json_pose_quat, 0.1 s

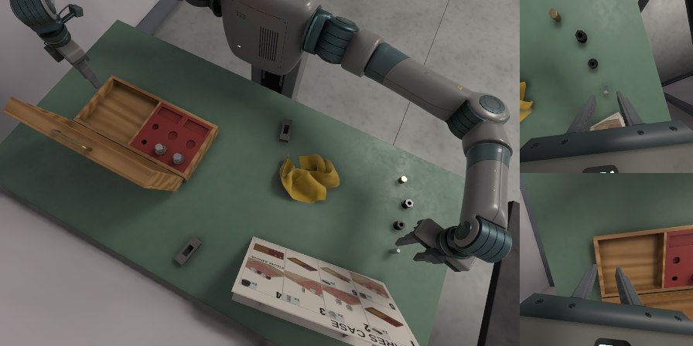R 482 -418 128, 0 0 -100, 26 97 0, 44. L 513 685 106, 0 0 -100, 26 97 0, 50. Base. Camera 773 308 900, -32 -12 -94, -46 89 4
{"right": {"position": [0.482, -0.418, 0.128], "rotation": [0.002, -0.132, -0.991, 0.000], "gripper": 0.044}, "left": {"position": [0.513, 0.685, 0.106], "rotation": [0.001, -0.132, -0.991, -0.001], "gripper": 0.050}, "base": [0.000, 0.000, 0.000]}

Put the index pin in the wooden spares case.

{"left": {"position": [0.514, 0.686, 0.084], "rotation": [-0.002, -0.132, -0.991, 0.001], "gripper": 0.043}}
